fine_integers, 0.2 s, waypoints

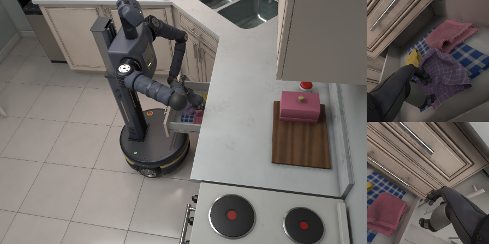R 405 -71 692, 7 0 -100, 100 1 7, 44, tips 15 17 125, 24 76 126, 6 76 125, -10 40 66, -22 40 59. L 270 162 471, -3 0 -100, -100 -1 3, 31, tips 15 -24 124, 24 -69 126, 6 -70 125, -10 -40 66, -21 -39 60. Base. Camera 765 -1379 2196, -22 60 -77, 97 21 -11
40470,-7133,69222,21747,21873,758,4386,1529,1730,12476,2378,7650,12575,612,7584,12542,-967,3987,6584,-2159,3955,5942,26971,16154,47146,22183,-22009,-301,3109,1517,-2352,12424,2367,-6904,12580,615,-7018,12507,-998,-4043,6573,-2145,-3927,5960,0,0,0

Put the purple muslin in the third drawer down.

40484,-7130,69217,21748,21873,755,4380,1537,1738,12477,2375,7657,12573,609,7591,12538,-970,3979,6583,-2130,3964,5900,27095,16165,47138,22016,-21938,-520,2092,1517,-2837,12424,2370,-6226,12535,615,-6545,12519,-1001,-4048,6589,-2121,-3925,5973,0,1,2
